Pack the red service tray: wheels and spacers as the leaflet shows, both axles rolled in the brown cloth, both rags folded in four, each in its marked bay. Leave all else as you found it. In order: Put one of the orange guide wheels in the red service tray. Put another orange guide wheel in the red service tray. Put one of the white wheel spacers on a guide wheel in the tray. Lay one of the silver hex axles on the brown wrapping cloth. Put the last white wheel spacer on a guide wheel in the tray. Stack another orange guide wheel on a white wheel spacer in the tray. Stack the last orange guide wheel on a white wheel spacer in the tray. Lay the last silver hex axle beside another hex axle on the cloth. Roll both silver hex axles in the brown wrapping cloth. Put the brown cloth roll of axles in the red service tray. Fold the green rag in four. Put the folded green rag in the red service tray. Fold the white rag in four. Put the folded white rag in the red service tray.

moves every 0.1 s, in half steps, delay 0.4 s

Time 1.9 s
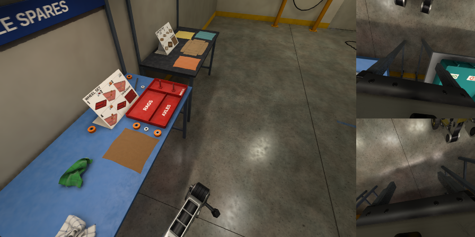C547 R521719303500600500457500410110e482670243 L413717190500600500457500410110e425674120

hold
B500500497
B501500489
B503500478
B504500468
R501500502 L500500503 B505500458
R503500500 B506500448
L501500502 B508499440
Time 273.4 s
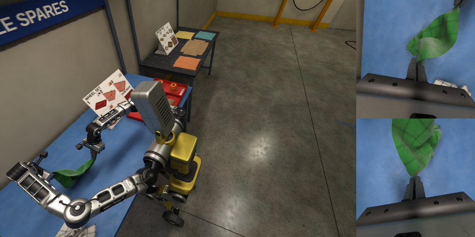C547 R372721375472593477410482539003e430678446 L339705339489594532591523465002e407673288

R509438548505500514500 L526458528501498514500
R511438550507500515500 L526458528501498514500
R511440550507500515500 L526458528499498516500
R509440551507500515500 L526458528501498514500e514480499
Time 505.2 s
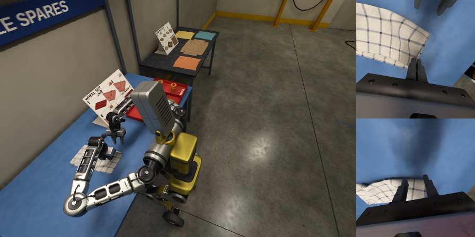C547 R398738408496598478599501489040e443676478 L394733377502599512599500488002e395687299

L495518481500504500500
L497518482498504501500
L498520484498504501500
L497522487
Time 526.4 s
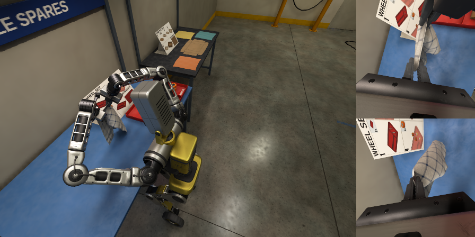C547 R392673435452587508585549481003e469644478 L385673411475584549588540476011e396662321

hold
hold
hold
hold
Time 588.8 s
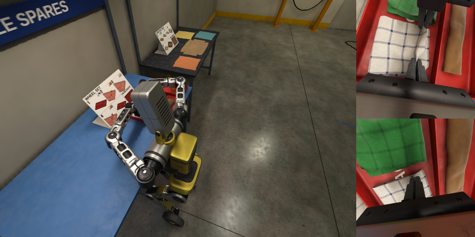C547 R440743510515599497593485466003e504686510 L431743486524582552594494465004e408695386

hold
R501500502500500500516 L502500499498498501515
L503500498
R503500500 L506500498
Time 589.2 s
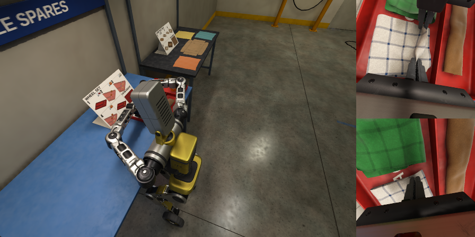C547 R441744510515599497593485466003e505687510 L432744486524582552594494465004e408696386

R504500499 L505500496
R506500498 L505500496
R505500496 L504500499
R503500498
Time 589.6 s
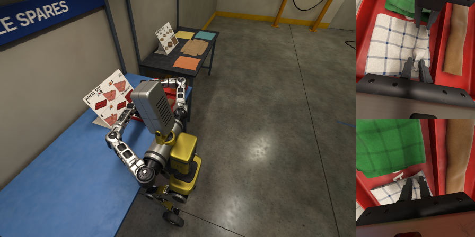C547 R441745510515599497593485466019e505687510 L432744486524583551594494466019e408695386

L503500500
L502500499
hold
hold
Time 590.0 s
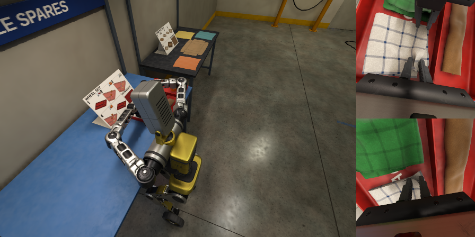C547 R442745509515599497593485466019e506687510 L433745485524583551594494466019e408695386

hold
R506500498499502498500 L504500499500502500500
R511500494 L509500498
R514500495 L515502496
R515498493 L518500494
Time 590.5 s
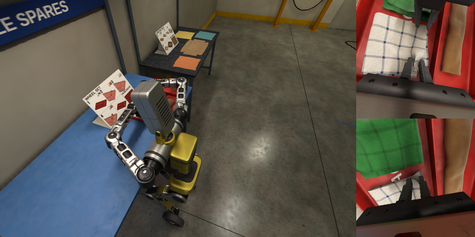C547 R442745509515599497593485466019e506687510 L433745485524583551594494466019e407695386

R515496493 L515496493
R512492496501500502500 L511492494
R509488498 L508488497501500502500
R507484500 L506484498
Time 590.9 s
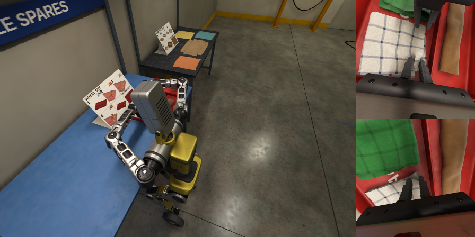C547 R445745508515599496592484465019e508688510 L436745484524583551594494465019e408695386

R504484499500500503500 L503482498501500502500
R503482500 L502482496501500502500
R503482500501500502500 L500482497501500502500
R503482500501500502500 L500482497501500502500
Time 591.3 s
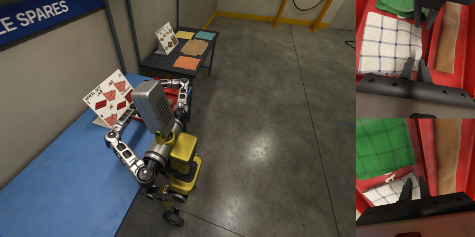C547 R447742508514599497593485465019e511689510 L438743483523583551594495465019e407693385

R501482502500500503500 L499482498500500503500
R498482504501500504500 L497482500501500504500
R496482505502500503500 L496482498
R496482505502500503500 L495482496501500502500
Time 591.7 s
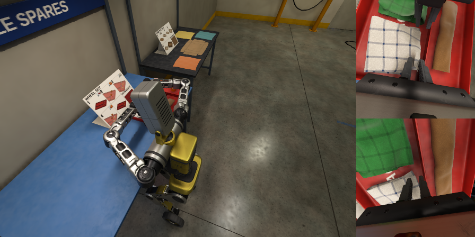C547 R448739508513599497593487465019e513689510 L438739483522582552594497465019e407690385

R496482505501500504500 L493482498501500502500
R498482507501500504500 L494482499501500502500
R498482507502500503500 L494482499501500504500
R496484505502500503500 L493482498
